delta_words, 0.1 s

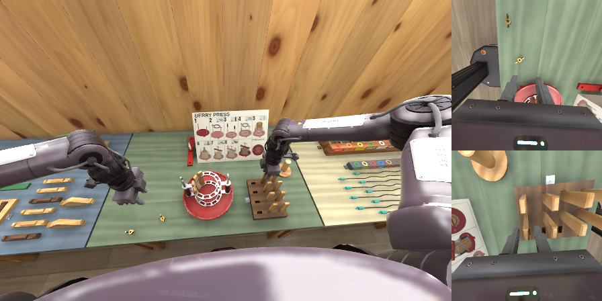R 198 642 362, 1 100 0, 8 0 -100, 29. L -315 555 215, 0 100 1, -7 -1 100, 34. Base. Camera 776, 0 79 62, 100 0 0

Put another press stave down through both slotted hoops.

R right 0 close 29 L right 0 tipaway 0 B500500500
